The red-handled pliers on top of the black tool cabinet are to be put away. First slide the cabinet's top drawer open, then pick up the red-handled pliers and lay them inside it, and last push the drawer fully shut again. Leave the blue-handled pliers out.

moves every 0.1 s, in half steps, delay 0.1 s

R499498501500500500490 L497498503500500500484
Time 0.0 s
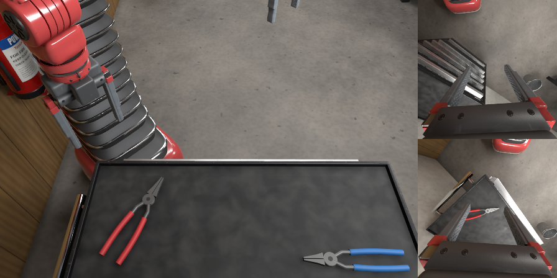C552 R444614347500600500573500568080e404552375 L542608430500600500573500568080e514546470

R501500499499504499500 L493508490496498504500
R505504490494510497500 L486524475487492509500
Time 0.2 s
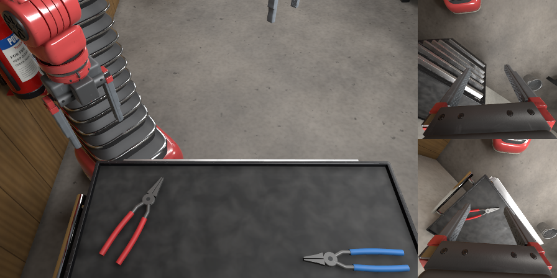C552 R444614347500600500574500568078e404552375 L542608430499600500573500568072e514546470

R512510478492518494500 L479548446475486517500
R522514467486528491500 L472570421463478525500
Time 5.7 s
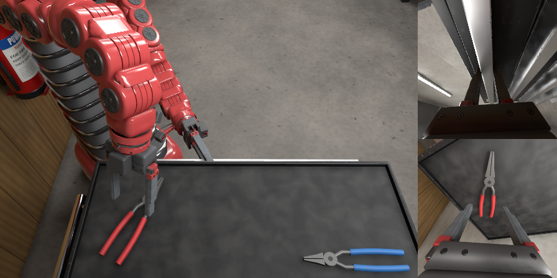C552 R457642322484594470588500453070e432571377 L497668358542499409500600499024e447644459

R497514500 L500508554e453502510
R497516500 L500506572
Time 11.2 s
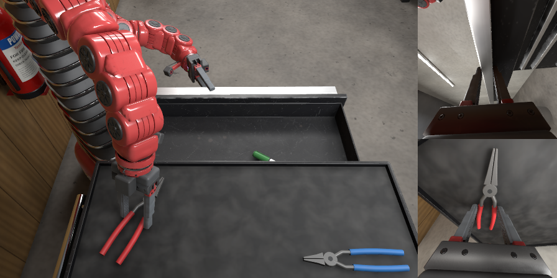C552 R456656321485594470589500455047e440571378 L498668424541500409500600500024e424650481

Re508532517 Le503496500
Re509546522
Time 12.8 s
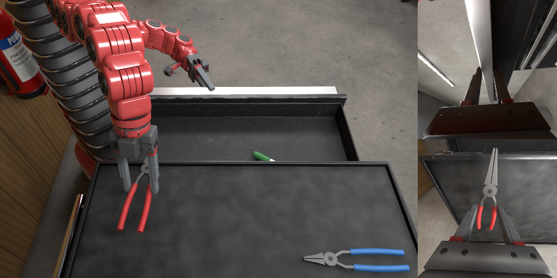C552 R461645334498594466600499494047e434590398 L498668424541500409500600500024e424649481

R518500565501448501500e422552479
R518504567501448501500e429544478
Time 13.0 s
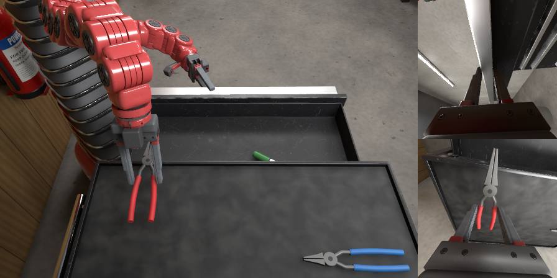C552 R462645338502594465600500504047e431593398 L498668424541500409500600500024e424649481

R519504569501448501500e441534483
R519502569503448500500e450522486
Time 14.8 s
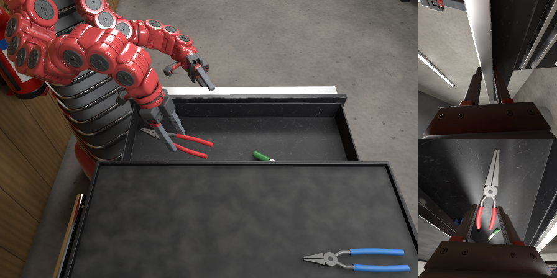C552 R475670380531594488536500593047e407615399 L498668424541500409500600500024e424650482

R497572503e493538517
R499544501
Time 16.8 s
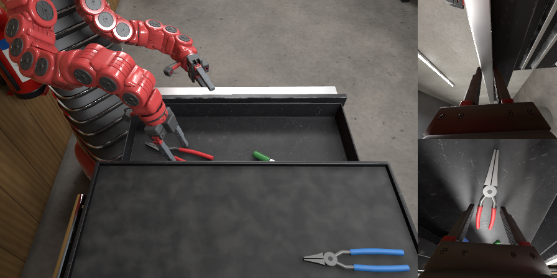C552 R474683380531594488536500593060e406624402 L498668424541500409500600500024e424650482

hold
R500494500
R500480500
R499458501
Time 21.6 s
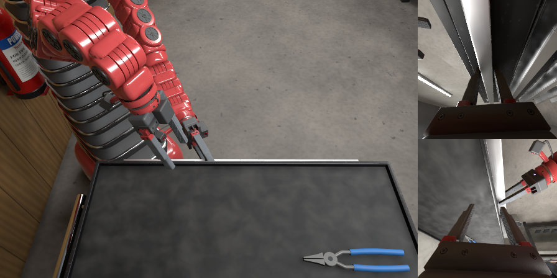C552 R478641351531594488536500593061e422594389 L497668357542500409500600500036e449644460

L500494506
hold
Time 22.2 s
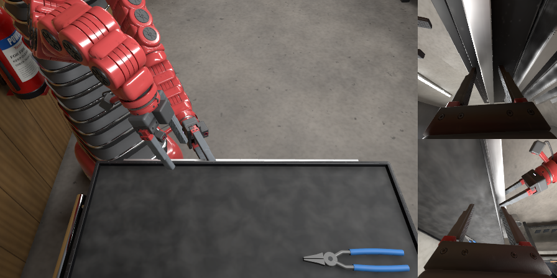C552 R478641351531594488536500593061e422594389 L497668358542500409500600500052e448644459

L491494538500500500500
L489484548
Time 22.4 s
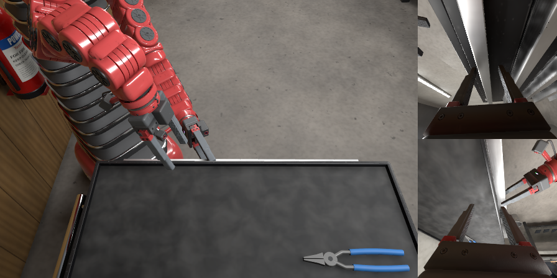C552 R478641351531594488536500593061e422594389 L497669360541501409500600501052e447644460

L489484556
L484488571
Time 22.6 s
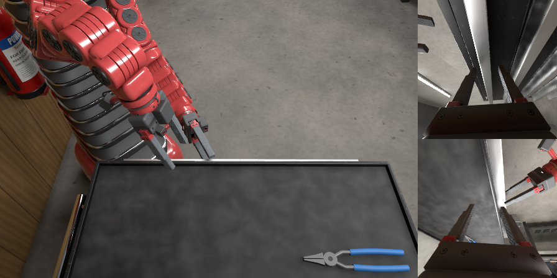C552 R478641351532594488536500593061e422594389 L497668364541501409500600501052e442644461

L480492591499496499500
L476496599
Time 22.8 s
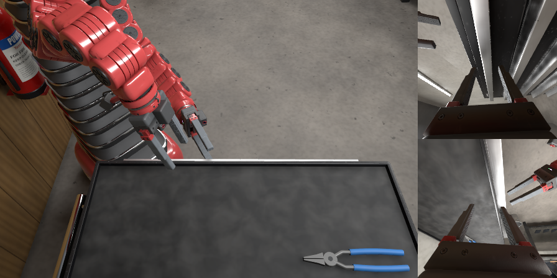C552 R478641351531594488536500593061e422594389 L495668369541501409500600500052e437644462

L477498591
L482500567
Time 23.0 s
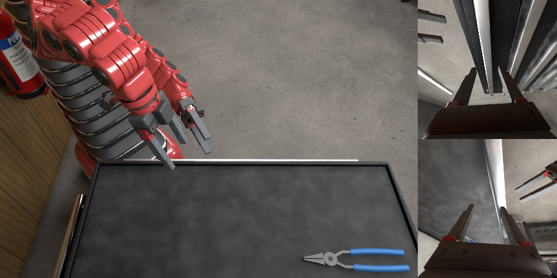C552 R478641351531594488536500593061e422594389 L494667377541501409500600501052e430644465

L489500539
L495500518499500501500
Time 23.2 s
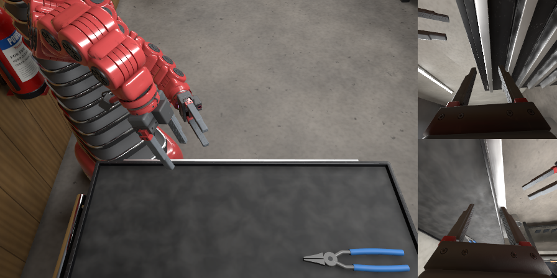C552 R478641351532594488536500593061e422594389 L493667383542500409500600500052e426644467

hold
hold
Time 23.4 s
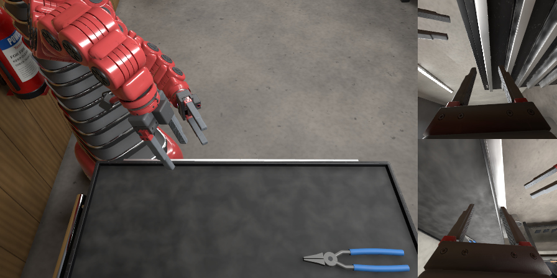C552 R478641351531594488536500593061e422594389 L492668384542500409500600500052e424644468

hold
L499496501
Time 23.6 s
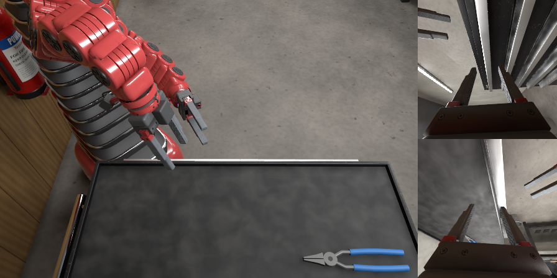C552 R478641351531594488536500593061e422594389 L492668384542500409500600500052e425644468

hold
hold
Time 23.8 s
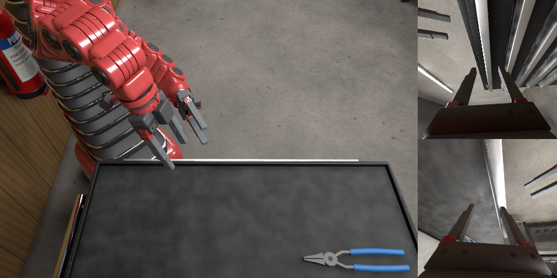C552 R478641351531594488536500593061e422594389 L492667384542500409500600500052e425644468

hold
hold
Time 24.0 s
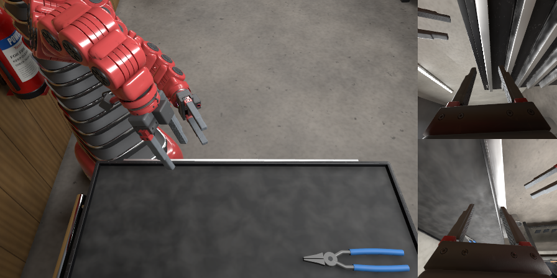C552 R478641351531594488536500593061e422594389 L492667384542500409500600500052e424644467

hold
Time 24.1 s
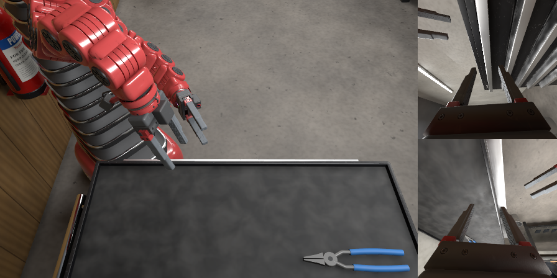C552 R478641351531594488536500593061e422594389 L492667384542500409500600500052e424644467

hold
hold
L500498503
done
